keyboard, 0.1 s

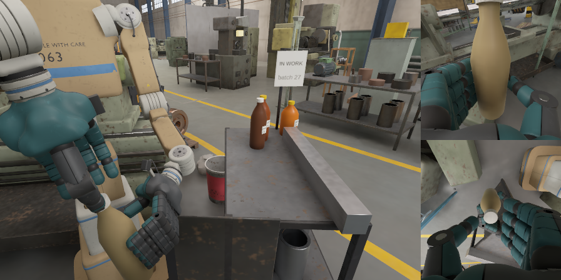R -225 247 342, 16 98 9, -53 1 85, 50, tips 0 -40 180, 43 36 183, 14 36 183, -14 36 183, -43 36 183. L -191 420 369, -37 29 -88, -90 12 42, 63, tips 0 46 180, 43 -43 183, 14 -43 183, -14 -43 183, -43 -43 183. Camera 539, -1 42 91, 100 2 0

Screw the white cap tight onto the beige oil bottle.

R> d2 f7 w1 x4 thumb 0 3 0 index 0 -2 0 middle 0 -2 0 ring 0 -2 0 little 0 -2 0 L> x15
